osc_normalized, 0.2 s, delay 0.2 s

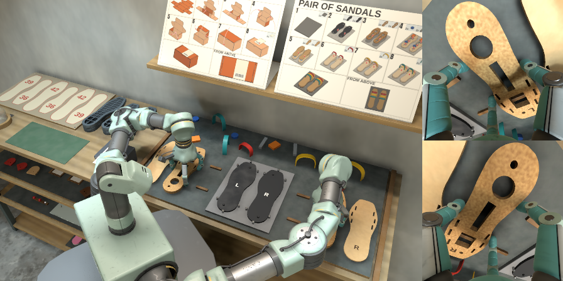R 641 -126 34, 0 0 -100, -61 79 0, 97, tips 0 -62 147, 47 27 147, -46 27 146. L 353 305 33, 0 0 -100, -49 87 0, 95, tips 0 61 147, 46 -27 146, -45 -27 147. Base. Camera -70 -637 1076, 37 66 -65, 86 -51 -2

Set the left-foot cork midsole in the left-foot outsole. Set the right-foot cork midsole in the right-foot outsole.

[0.000, 0.000, 0.000, 0.000, 0.000, 0.000, 0.12, 0.000, 0.020, -0.001, -0.018, -0.008, -0.001, 0.020, -0.010, -0.001, 0.000, 0.000, 0.000, 0.000, 0.000, 0.000, 0.13, 0.000, -0.040, -0.008, -0.026, 0.016, -0.008, 0.030, 0.017, -0.009, 0.000, 0.000, 0.000]
